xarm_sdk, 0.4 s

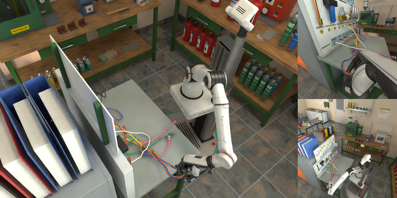R 434 548 78, 51 22 -83, 39 -92 0, 0, tips 24 54 155, 26 76 157, 9 64 89, -15 61 79, -31 59 72. Base. Camera 831 953 1409, -26 -58 -77, -92 39 1
arm.set_servo_cartesian([434.2, 548.4, 77.9, -180.0, -33.8, 22.8])
arm.set_gripper_position(0)
arm.move_thumb(24.2, 53.8, 154.5)
arm.move_index(26.3, 75.6, 157.2)
arm.move_middle(9.3, 64.1, 88.7)
arm.move_ring(-14.6, 61.4, 79.3)
arm.move_little(-31.2, 59.3, 71.9)
base.move(0.0, 0.0, 0.0)

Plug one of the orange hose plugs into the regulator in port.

arm.set_servo_cartesian([422.3, 592.9, 117.9, -179.7, -34.6, 26.1])
arm.set_gripper_position(3)
arm.move_thumb(25.2, 61.3, 151.0)
arm.move_index(27.9, 67.1, 152.7)
arm.move_middle(9.2, 63.5, 89.0)
arm.move_ring(-14.5, 61.2, 79.2)
arm.move_little(-30.5, 59.0, 72.5)
base.move(-0.1, 0.0, 0.0)
